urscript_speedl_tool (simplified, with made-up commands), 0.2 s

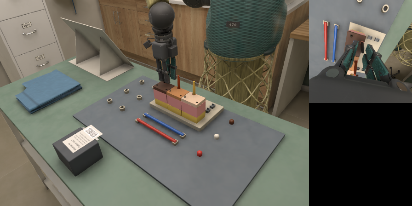R 4 465 826, 2 100 -1, 70 -1 72, 24. Base. Camera 618, -6 58 81, 100 10 0

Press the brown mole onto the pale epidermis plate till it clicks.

speedl(in_tool([0.001, 0.002, -0.002, 0.00, 0.00, 0.00]), a=5)
rq_move(200)
set_base([0.000, 0.000, 0.00])
